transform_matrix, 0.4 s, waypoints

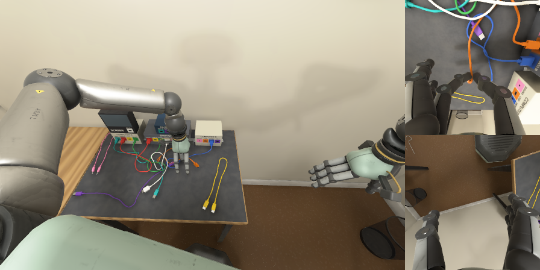R 424 -330 276, 0 0 -100, 0 100 0, 126, tips 0 -75 145, 23 74 147, 0 74 147, -23 74 147. L 506 204 92, 2 -7 -100, 99 17 1, 0, tips 0 9 146, 23 -77 145, 0 -8 148, -23 -78 145. Base. Camera 131 20 708, 64 17 -75, 25 -97 0
right matrix: -1.000 0.001 -0.001 0.424 0.001 1.000 0.000 -0.330 0.001 0.000 -1.000 0.276; gripper: 0.126; thumb: 0.000 -0.075 0.145; index: 0.023 0.074 0.147; middle: 0.000 0.074 0.147; ring: -0.023 0.074 0.147
left matrix: -0.167 0.986 0.023 0.506 0.983 0.169 -0.068 0.204 -0.071 0.011 -0.997 0.092; gripper: 0.000; thumb: 0.000 0.009 0.146; index: 0.023 -0.077 0.145; middle: 0.000 -0.008 0.148; ring: -0.023 -0.078 0.145
base: 0.000 0.000 0.000

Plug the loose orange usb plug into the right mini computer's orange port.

right matrix: -1.000 0.001 -0.002 0.424 0.001 1.000 0.001 -0.331 0.002 0.001 -1.000 0.275
left matrix: 0.267 0.964 -0.014 0.466 0.961 -0.267 -0.069 0.199 -0.070 0.005 -0.998 0.068; thumb: 0.000 -0.003 0.141; middle: 0.000 0.009 0.140
